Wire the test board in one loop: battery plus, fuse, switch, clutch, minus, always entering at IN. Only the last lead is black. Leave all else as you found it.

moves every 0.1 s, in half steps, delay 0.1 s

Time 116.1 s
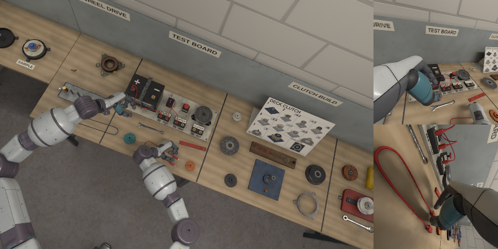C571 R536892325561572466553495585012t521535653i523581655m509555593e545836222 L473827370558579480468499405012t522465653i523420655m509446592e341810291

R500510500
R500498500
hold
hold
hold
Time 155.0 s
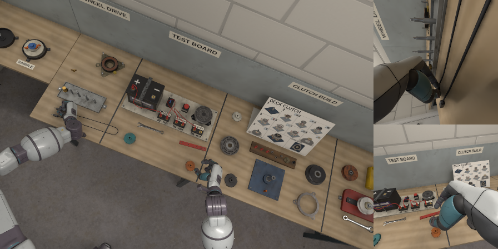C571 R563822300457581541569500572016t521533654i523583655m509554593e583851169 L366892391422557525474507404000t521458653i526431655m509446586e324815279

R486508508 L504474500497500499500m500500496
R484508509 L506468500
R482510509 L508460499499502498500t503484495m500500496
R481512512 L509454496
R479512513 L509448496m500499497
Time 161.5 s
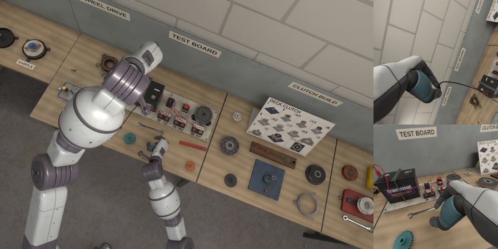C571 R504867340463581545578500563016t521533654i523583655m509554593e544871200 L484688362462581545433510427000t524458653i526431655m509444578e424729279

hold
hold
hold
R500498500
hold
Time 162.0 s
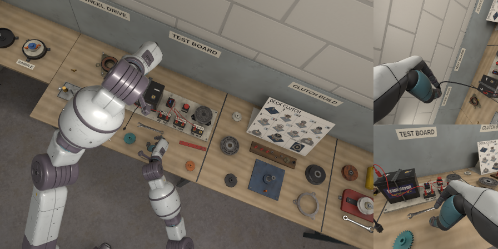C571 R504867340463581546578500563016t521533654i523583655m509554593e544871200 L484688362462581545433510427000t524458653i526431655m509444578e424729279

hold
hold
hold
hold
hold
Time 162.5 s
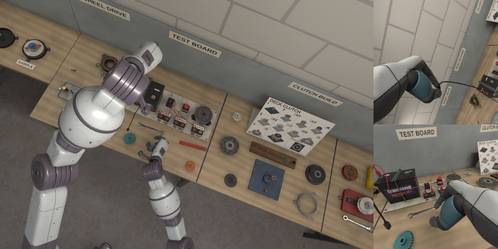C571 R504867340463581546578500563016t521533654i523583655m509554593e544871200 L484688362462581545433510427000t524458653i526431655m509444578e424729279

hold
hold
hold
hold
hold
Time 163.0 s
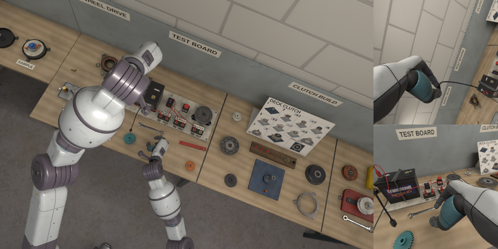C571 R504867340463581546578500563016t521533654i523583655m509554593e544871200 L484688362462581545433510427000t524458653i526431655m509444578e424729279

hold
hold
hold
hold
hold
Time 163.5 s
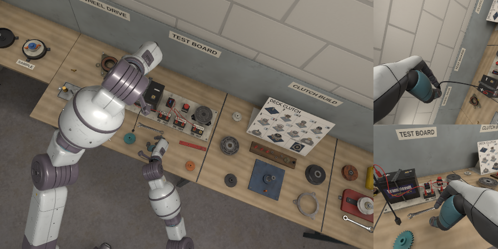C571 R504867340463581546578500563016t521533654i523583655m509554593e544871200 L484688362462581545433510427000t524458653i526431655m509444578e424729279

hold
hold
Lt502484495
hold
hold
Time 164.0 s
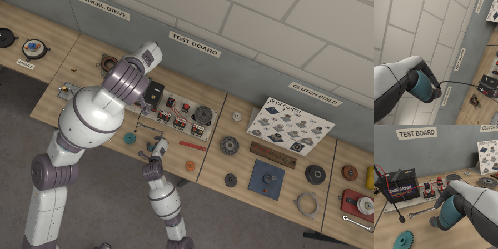C571 R504867340463581546578500563016t521533654i523583655m509554593e544871200 L484688362462581545433510427000t523458653i526431655m509444578e424729279

hold
hold
hold
hold
hold
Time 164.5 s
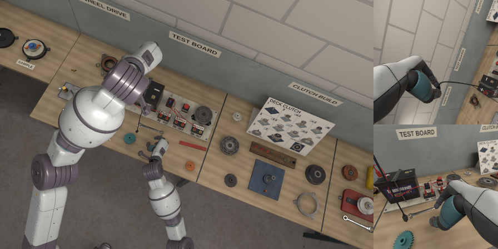C571 R504867340463581546578500563016t521533654i523583655m509554593e544871200 L484688362462581545433510427000t523458653i526431655m509444578e424729279

hold
hold
hold
hold
hold
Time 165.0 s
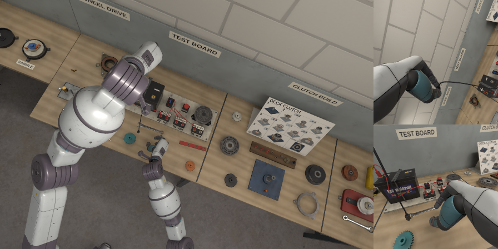C571 R504867340463581546578500563016t521533654i523583655m509554593e544871200 L484688362462581545433510427000t523458653i526431655m509444578e424729279

hold
hold
hold
hold
hold
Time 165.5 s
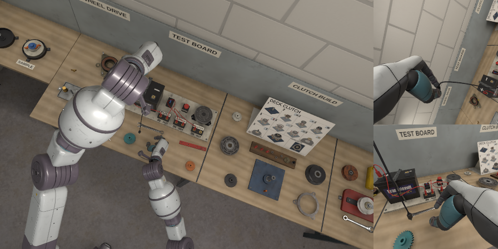C571 R504867340463581546578500563016t521533654i523583655m509554593e544871200 L484688362462581545433510427000t523458653i526431655m509444578e424729279

hold
hold
hold
hold
hold
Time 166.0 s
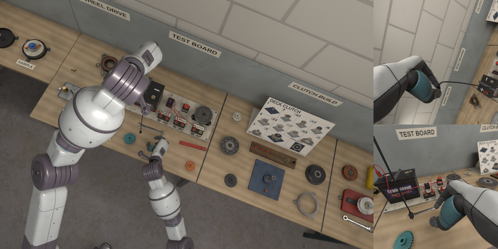C571 R504867340463581546578500563016t521533654i523583655m509554593e544871200 L484688362462581545433510427000t523458653i526431655m509444578e424729279

hold
hold
hold
hold
hold
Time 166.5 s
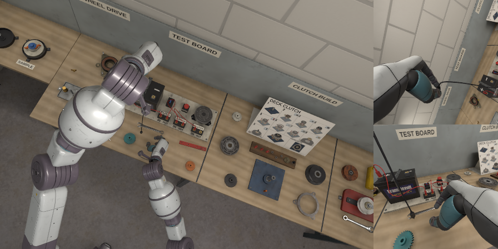C571 R504867340463581546578500563016t521533654i523583655m509554593e544871200 L484688362462581545433510427000t523458653i526431655m509444578e424729279

hold
hold
hold
hold
hold
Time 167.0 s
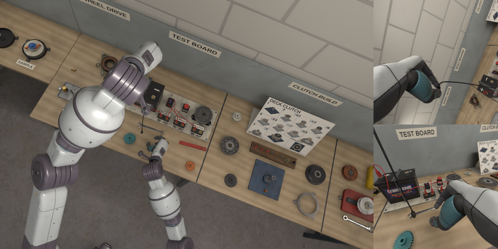C571 R504867340463581546578500563016t521533654i523583655m509554593e544871200 L484688362462581545433510427000t523458653i526431655m509444578e424729279

hold
hold
hold
hold
hold
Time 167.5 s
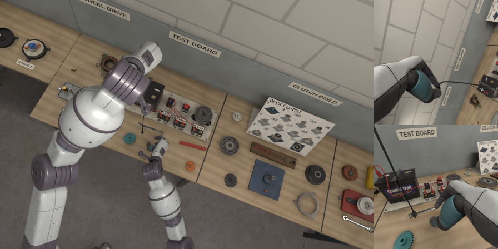C571 R504867340463581546578500563016t521533654i523583655m509554593e544871200 L484688362462581545433510427000t523458653i526431655m509444578e424729279

hold
hold
hold
hold
hold
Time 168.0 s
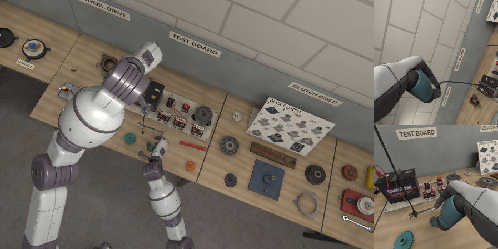C571 R504867340463581546578500563016t521533654i523583655m509554593e544871200 L484688362462581545433510427000t523458653i526431655m509444578e424729279

hold
hold
hold
hold
R486508512
R471514525
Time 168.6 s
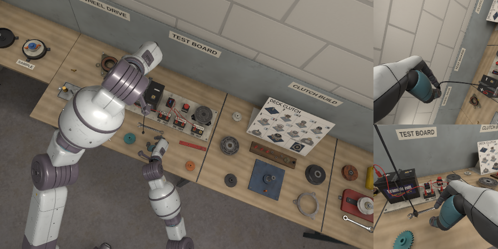C571 R504867340463581546578500563016t521533654i523583655m509554593e543871201 L484688362462581545433510427000t523458653i526431655m509444578e424729279

R463518532 L498500501
R464514534
R467510535e472490526
R469504534e474486528
R473500530e477488524
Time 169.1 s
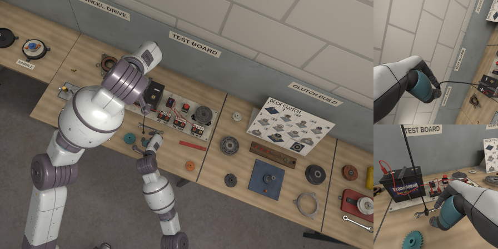C571 R495871350463581545577500563016t521533654i523583655m509554593e535869208 L484688363462581545433510427000t523458653i526431655m509444578e424729279

R479500523e480492519
R488498513e489494509
hold
hold
hold
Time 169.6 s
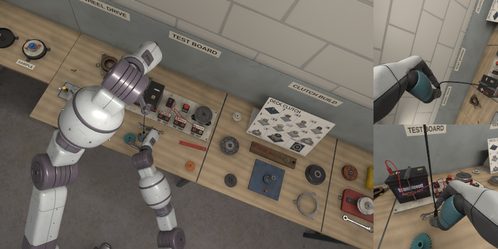C571 R491870354463581545577500563016t521533654i523583655m509554593e532867211 L484688362462581545433510427000t523458653i526431655m509444578e424729279

hold
R506500500
R511500500
hold
hold
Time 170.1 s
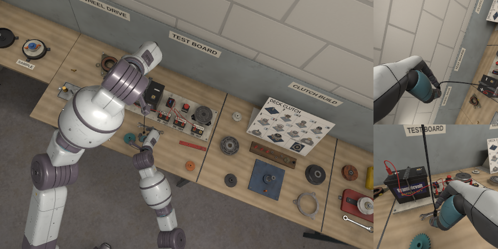C571 R492871354463581545578500563016t521533654i523583655m509554593e533867211 L484688362462581545433510427000t523458653i526431655m509444578e424729279

hold
hold
Rt500506500i500496500
Rt500507500i500494500
Rt500507500
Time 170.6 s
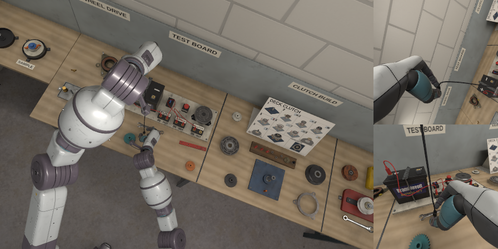C571 R492871354463581545578500563013t521535654i523582655m509554593e533867211 L484688362462581545433510427000t523458653i526431655m509444578e424729279

Rt500506500i500494500
Rt500505500i501494500
Rt500505500i501494500
Rt500506500i501494500
Rt500501500i500498500
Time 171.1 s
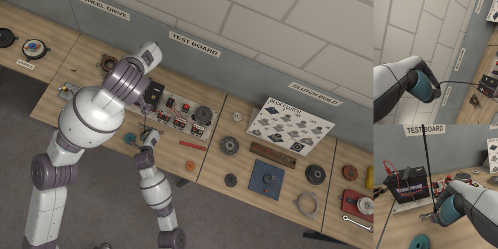C571 R492871354463581545578500563000t521543654i524573655m509554593e533867211 L484688362462581545433510427000t523458653i526431655m509444578e424729279

Rt501507498i501493498m500500499
Rt501513495i502487495m500499496
Rt502518494i503483494
Rm500500496
Ri503483494m500500496
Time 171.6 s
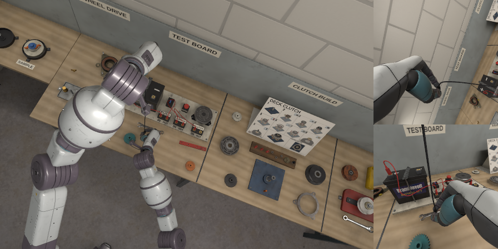C571 R492871354463581545578500563000t521545653i524571655m509554590e533867211 L484688362462581545433510427000t523458653i526431655m509444578e424729279

Rm500500496
Rm500500496
hold
Rt503517494m500500496
R509492501 L501514502497500497500
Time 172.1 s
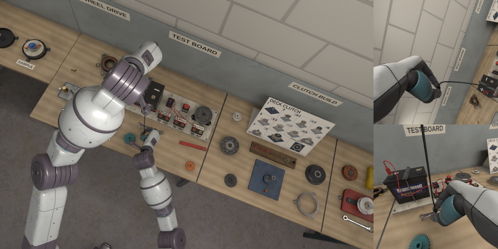C571 R492871354463581545578500563000t521545653i525571655m509554584e533867211 L484688362462581545433510427000t523458653i526431655m509444578e424729279

R524480501m500500496 L501538508494496490500
R542470502500498500500 L500564517491492482500
R556464505 L503586523488488475500
R568458507500496500500m500502498 L503598524484488472500e458574551
R574454507 L503602524484488472500e457578548
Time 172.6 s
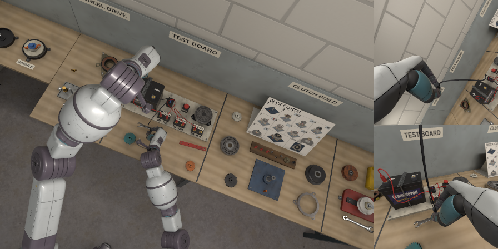C571 R505862354462581545576500564000t521545653i525571655m509555580e539863210 L485707366475590535440514421000t523458653i526431655m509444578e416743290

R577452503500496500500 L501602523484486470500e460582544
R576456502e542466496 L502602521484486470500e463586541
R579458504500496500500e541464494 L500600522484486470500e462586535
R580462506e536466494 L502598521484486470500e463584530
R584472505500496500500 L503600523484486472500e460584525
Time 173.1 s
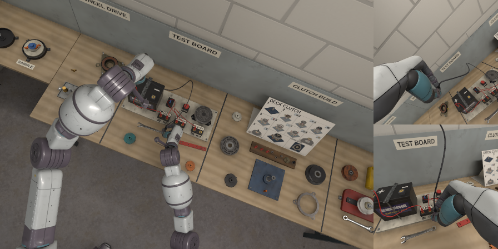C571 R526851355461581544574500567000t521545653i525571655m509556578e550854209 L487735371497598520456517412000t523458653i526431655m509444578e405766301

R587480506500494500500e521484494 L503600523485486474500e465584521
R590494504501492502500e530480488 L502604521486484476500e466586518
R587510506501492502500e533480485 L502606521488484475500e465586514
R588516505502492499500 L504604520488484475500e465586510
R586524500500490500500 L502606521486484476500e465584505
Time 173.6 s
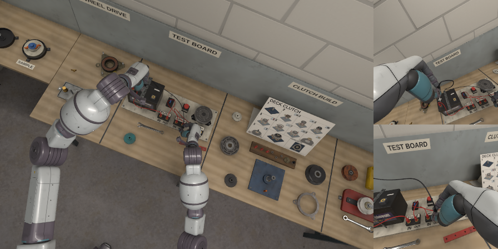C571 R549850356457581541569500572000t521545653i525571655m509556578e557848206 L489763376519598509473514405000t523458653i526431655m509444578e395789305

R587522495500490500500 L501606519487484477500e466582501
R588518493502492499500 L501604519488484477500e464580497
R586516489502494499500t504517495 L503606518488486477500e465578495
R586516484500494500500 L501606519487486477500e469574493
R582522488500492500500 L502608521487486479500e472574490
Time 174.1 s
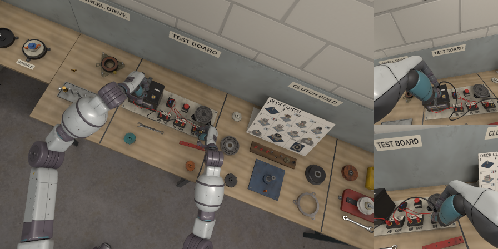C571 R572855353454581537563500577000t521545653i525571655m509556578e563844203 L490791381539592502489507401000t523458653i526431655m509444578e386811304

R571538504500492500500 L504606520489486479500e471572486
R549554519 L505604517490486480500
R521560530502498499500 L501602519491486482500
R504554531 L500586517493490483500
R498540527499500498500 L500564511495492487500
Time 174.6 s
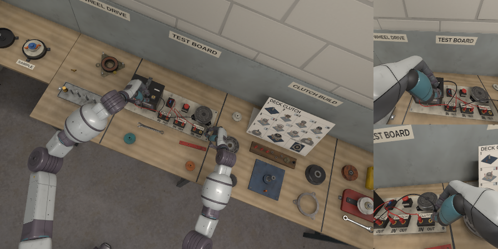C571 R583869358452580535559500581000t522545653i525571655m509556578e559841208 L492818386554584500501499400000t523458653i526431655m509444578e380829301

R498524516 L500538504496494491500
L502516499
hold
L502498499
hold
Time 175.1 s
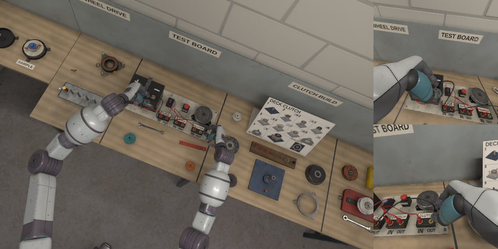C571 R583872360453581535559500580000t522545653i525571655m509556578e557840211 L492823387558582500504497400000t523458653i526431655m509444578e379832299

hold
hold
R499500503 L498500501
hold
hold
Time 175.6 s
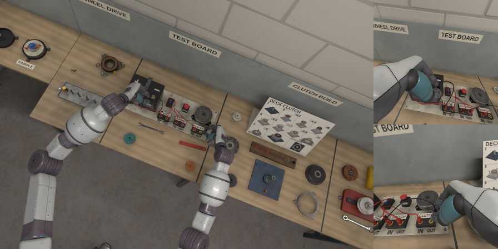C571 R583872360453581535559500580000t522545653i525571655m509556578e557840211 L492823387558582500504497400000t523458653i526431655m509444578e379832299

hold
R492508501
R484516504 Lt504484495
R480522508
R481520508
R485518506
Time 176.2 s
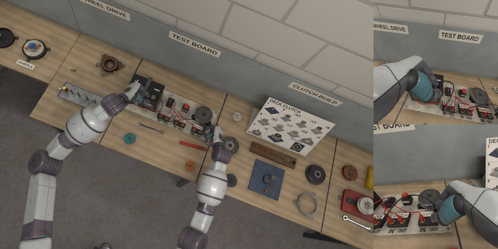C571 R579876361453581535559500580000t522545653i525571655m509556578e555842212 L492823387558582500504497400000t523458653i526431655m509444578e379832299

R491514504
hold
R500502500t505517494
hold
hold
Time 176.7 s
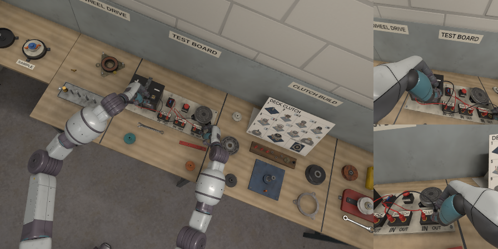C571 R578878362453581535559500580000t522545653i525571655m509556578e554843212 L492823387558582500504497400000t523458653i526431655m509444578e379832299

hold
hold
R501500497
hold
hold
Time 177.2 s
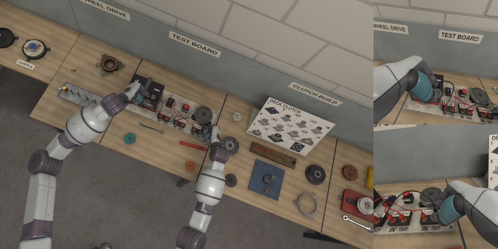C571 R578878361453581535560500580000t523545653i525571655m509556578e554843212 L492823387558582500504497400000t523458653i526431655m509444578e379832299

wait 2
R501504502
R502508504
R500510504
R499510503
R500510500
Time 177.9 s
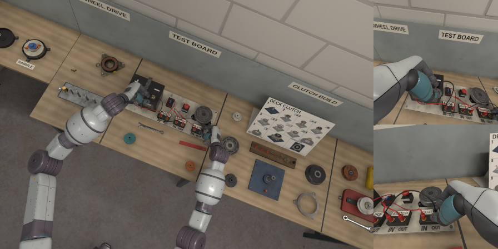C571 R578879362453581535559500580000t523545653i525571655m509556578e553843213 L492823387558582500504497400000t523458653i526431655m509444578e379832299

R502512499
R500512500
R498514501t502517495
hold
R500500500
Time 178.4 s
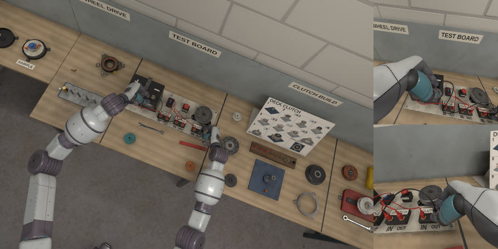C571 R578882362453581535559500580000t523545653i525571655m509556578e553843213 L492823387558582500504497400000t523458653i526431655m509444578e379832299

hold
hold
hold
hold
hold
Rt502514495i502486495
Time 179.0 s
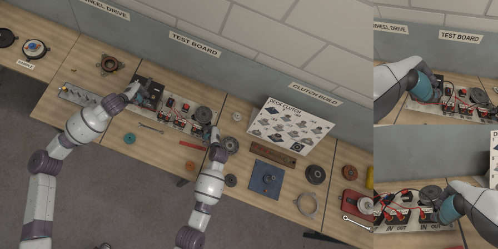C571 R578881362453581535559500580000t523545653i525572655m509556578e553843213 L492823387558582500504497400000t523458653i526431655m509444578e379832299

R500498500t501506498i501494498
R500496500t500499500i500501500
R500494500
R501492502i500501500
R503492501t501500500
R504496500t501498500i500502500
R504500500t500494499i499505499m500500502
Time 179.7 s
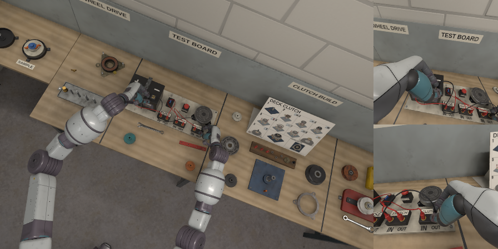C571 R579880362453581535559500580003t523542654i525574655m509556578e553842213 L492823387558582500504497400000t523458653i526431655m509444578e379832299

R503502501t499492499i499506500m500499506
Rt499494499m500499505
Rt499498500i499502500m500499509
Rt499501500m500501505
Rt499502500i500497500m500500508
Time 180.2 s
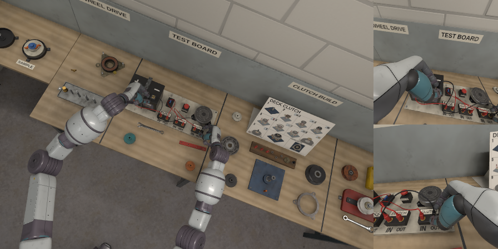C571 R579880362453581535559500580011t522535653i523579655m509555588e553842213 L492823387558582500504497400000t523458653i526431655m509444578e379832299

Rt499505500i500495500
Rt500505500m500499504
Ri501494500
Rt500504500i501495500
Rt500504500i501495500
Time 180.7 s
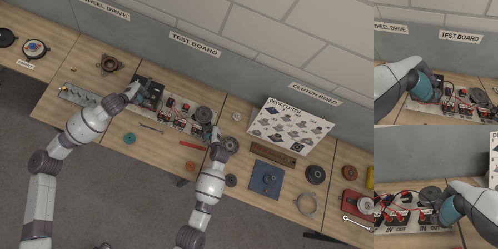C571 R579880362453581535559500580002t521541653i524572655m509554593e553842213 L492823387558582500504497400000t523458653i526431655m509444578e379832299

Rt500499500i500494500
Rt500502499i500497499
Rt501509497i501491496m500500497
Rt502517495i503487494m500499496
Rt502518495i503486495
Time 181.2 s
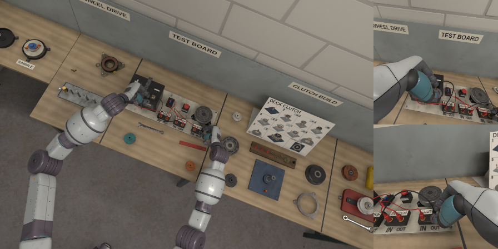C571 R579880362453581535559500580000t521542653i525569654m509554590e553842213 L492823387558582500504497400000t523458653i526431655m509444578e379832299

Rm500500496
Rt502515495m500500496
Ri502484494m500500496
Rm500500496
Rt502518494i502481492m500500496
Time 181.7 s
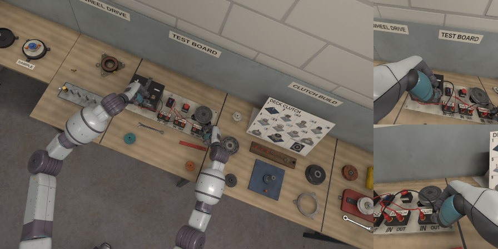C571 R579880362453581535559500580000t521543653i526570655m509554585e553842213 L492823387558582500504497400000t523458653i526431655m509444578e379832299

Rt504528489i504472487m500500496
Rt504530488i505470486m500501497
Rt505531488i506470486m500501497
hold
R500500500m500501498
R500502500
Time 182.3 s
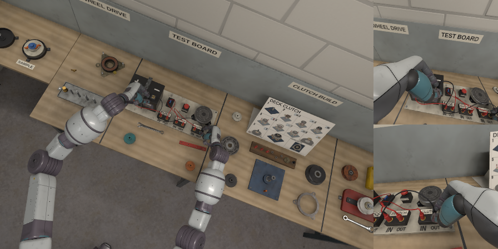C571 R579880362453581535559500580000t521544653i524569655m509555579e553842213 L492823387558582500504497400000t523458653i526431655m509444578e379832299

R500506500 Lt502484495
R500510500
R500514500
R501518502
R501520502
R500522500
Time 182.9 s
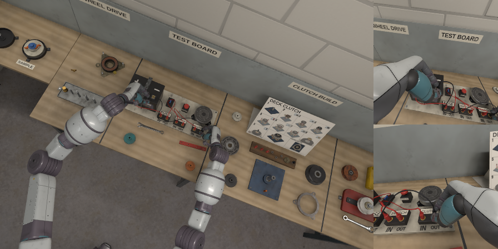C571 R579881362453581535559500580000t521544653i524569655m509556578e552842213 L492823387558582500504497400000t523457653i526431655m509444578e379832299

R500524500
R501524502
R501526502
R501530502
hold
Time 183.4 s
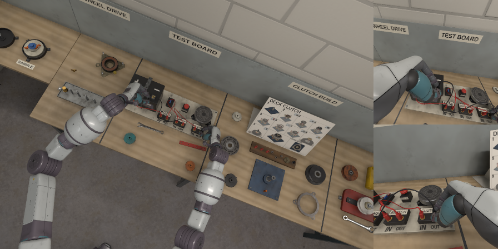C571 R579882362453581536559499580000t522544653i525569655m509556578e552842214 L492822386558582500504497400000t523457653i526431655m509444578e379832299

hold
R500514500499500498500t502516495i503484494
R500500500t499500500i500499500
R499496503500500500500t500499500i500501500
R500492500 L502498504
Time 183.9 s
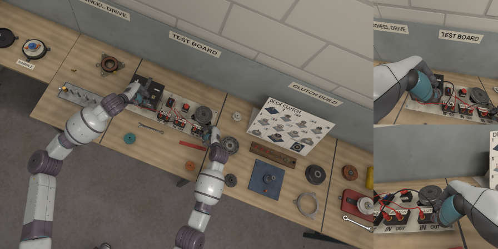C571 R579882362453581536559499580002t521541653i524570655m509556578e553844213 L492823387558582500504497400000t523457653i526431655m509444578e379832299

R508476493t501500499i500501499 L499494509
R516454487i500501500 L499490518
R517430482t501496500i499505500m500500501 L497488529
R503416481t500493500i499509500m500500502 L495490535
R470414490500498500500t500495501i499508500m500499509 L482494531
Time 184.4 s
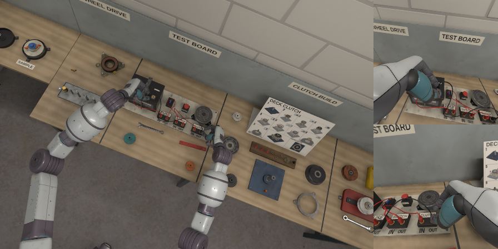C571 R581867359453581536560498580007t522538653i524575655m509556579e558842209 L492821393557582499504497400000t523457653i526431655m509444578e382830301

R439422499m500499506e512492493 L470500527
R420426504499498498500m500499509 L476520527
R420426504501498497500m500500506 L495540526
R423430507499496498500m500500506 L512546523
R426434509 L519542520
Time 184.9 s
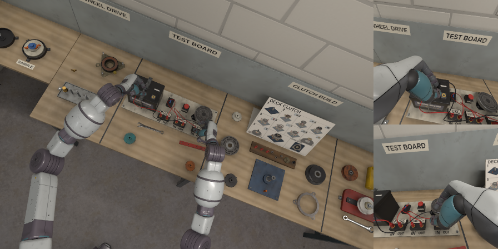C571 R562847360455582536558497581011t521535653i523580655m509554591e559840210 L488827400558582499504497400000t523457653i526431655m509444578e383831300

R424434509500498500500m500500502 L517534515
R428440508501498497500 L510530513
R442450506 L506522510502500499500
R459464506 L507518506
R480484504
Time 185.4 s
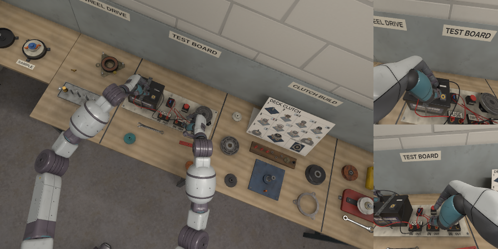C571 R546832362455582536557496582011t521536653i523580655m509554592e555835215 L491834403558582500503497400000t523457653i526431655m509444578e386834300

L503502501
hold
L500500500
hold
R500500500
L508504499
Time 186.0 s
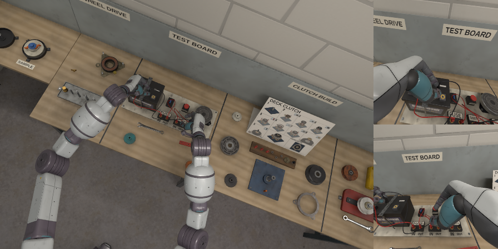C571 R545832362455582535557496582011t521536653i523580655m509554592e555835215 L492835403558582500504497400000t523457653i526431655m509444578e386834300

L520512496
L528520495e513502501
L526520496
L516512496
L506506498
